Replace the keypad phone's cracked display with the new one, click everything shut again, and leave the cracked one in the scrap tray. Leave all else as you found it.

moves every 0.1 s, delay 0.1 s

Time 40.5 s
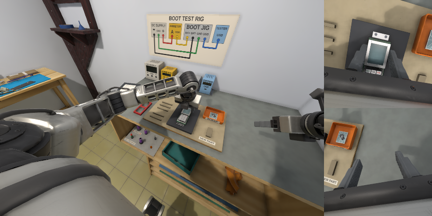C541 R600585320504576565600500494070e597587227 L534603360518593532588500452044e455567331

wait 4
L500503500
L500506500
L500509500
L500512500
L500513500
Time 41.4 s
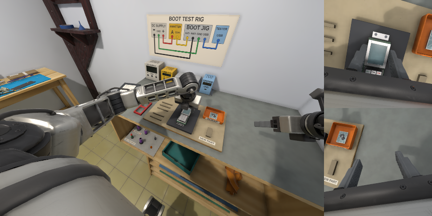C541 R600584320504576565600500494070e597587228 L534603360518593533588500452044e455567331

L500515500
L500515500
L500515500
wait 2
L500510500
L500505500
L500502500
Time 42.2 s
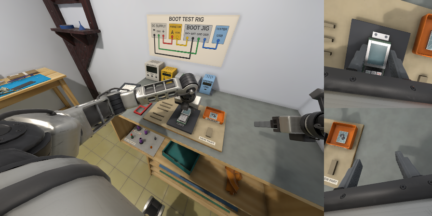C541 R600585320504576565600500494070e597587228 L534604361518593533588500452044e454567331

L500499500
L500498500
hold
hold
L500499500
L500500500500500500511
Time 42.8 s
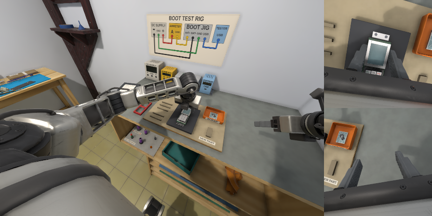C541 R600584320504576565600500494070e597587227 L534604360518593532588500452044e454567330

hold
hold
hold
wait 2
L500493500
L498487500499500500511
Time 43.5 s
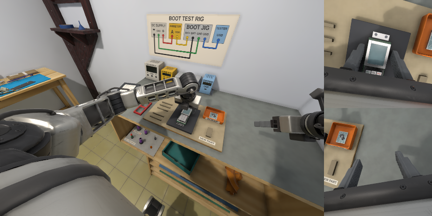C541 R600585320504576565600500494070e597587227 L534603360517593532588500452055e454567330

L489485503
L477487507500500501500
L464492511
L454498513499500501500
L449500514
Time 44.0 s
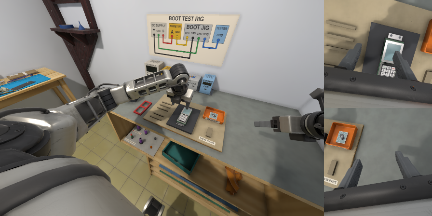C541 R600585320504576565600500494070e597587227 L522597364517593532588500452066e447564331

L449500514498500501500
L449500515
L449500515
L448501515499500501500
L449501514498500501500
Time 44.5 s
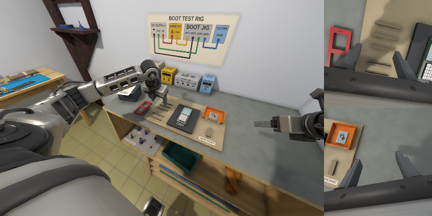C541 R600585320504576565600500494070e597587227 L494597372516594529588500452066e423559326

L455503513
L462506511
L473506508
L484505505
L493503502
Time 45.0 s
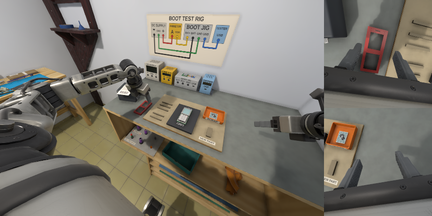C541 R600585320504576565600500494070e597587227 L473599378515595528588500452066e408553319

hold
hold
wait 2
L501506500
L501513500499501501500
L500520499
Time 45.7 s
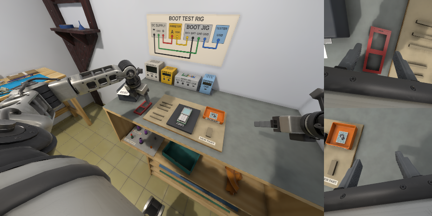C541 R600585320504576565600500494070e597587227 L472601378515595528588500452066e407552319

L500523499
L500519500
L500512500
L499506500
L499504500
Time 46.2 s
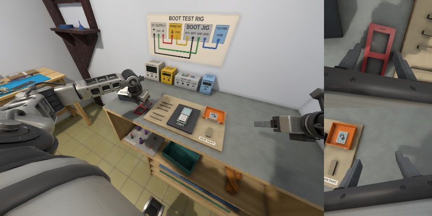C541 R600585320504576565600500494070e597587227 L473610378515595527588500452066e408555318

hold
hold
hold
L501499500500500500460
L501500500500500500460
L500500500500500500460
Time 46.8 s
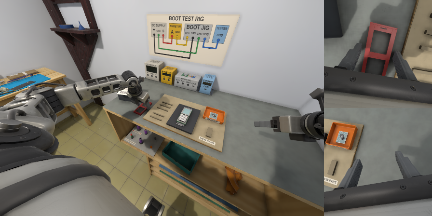C541 R600585320504576565600500494070e597587227 L472611378514595527588500452059e408556318

L500500500500500500490
L500497500500500500490
L500491500500500500490
L501481499
L503471498
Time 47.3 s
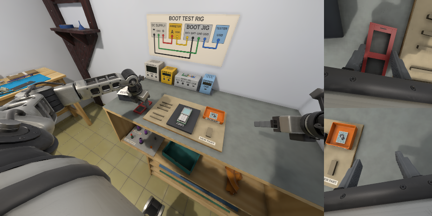C541 R600585320504576565600500494070e597587227 L473608378515595527588500452051e408555318

L512470495
L525478491
L537488486500500500500
L543496483
L545499482
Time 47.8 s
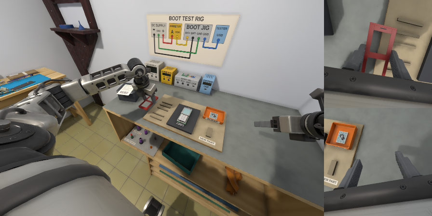C541 R600585320504576565600500494070e597587227 L485597373515595527588500452051e413555322

L546500482
L547500482
L547500482500499499500
L546500482
L545501482
